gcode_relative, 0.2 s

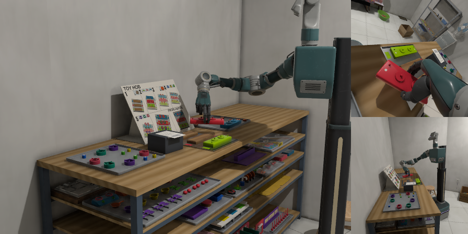R 525 -85 83, -1 0 -100, -23 97 0, 52, tips 16 12 124, 23 79 125, 6 79 125, -10 42 56, -22 42 51. Base. Camera 139 1825 484, 27 -94 -20, -96 -28 0

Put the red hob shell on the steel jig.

G91 G1 X-0.1 Y30.7 Z0.4 A0.1 B0.0 C14.1 S37.7
